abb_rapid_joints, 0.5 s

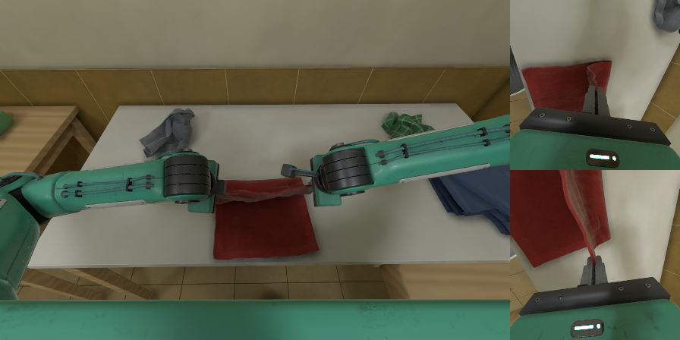R joints 94 45 -111 137 51 -78 7, 463 -154 946, 45 2 -89, 89 4 45, 3. L joints 58 36 -74 137 42 -104 172, 446 106 948, 45 -3 -89, 89 -7 45, 3. Torso joints 653. Base. Head 0 51. Camera 130 0 1438, 62 0 -78, 0 -100 0
T_ROB_R: MoveAbsJ [94.1,44.6,-110.6,137.2,51.3,-77.7,7.5], vmax, fine, tool0;
T_ROB_R: g_MoveTo 3.0;
T_ROB_L: MoveAbsJ [58.3,36.3,-73.6,137.0,42.2,-104.0,172.4], vmax, fine, tool0;
T_ROB_L: g_MoveTo 2.8;
Set_torso [653.3];
Set_base [0.0,0.0,0.0];
Set_head [-0.1,51.5];

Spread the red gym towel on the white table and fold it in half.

T_ROB_R: MoveAbsJ [87.5,44.2,-115.6,142.9,37.7,-81.4,15.2], vmax, fine, tool0;
T_ROB_R: g_MoveTo 3.4;
T_ROB_L: MoveAbsJ [46.7,35.2,-76.2,142.3,27.0,-107.2,172.3], vmax, fine, tool0;
T_ROB_L: g_MoveTo 3.7;
Set_base [0.1,0.0,0.0];
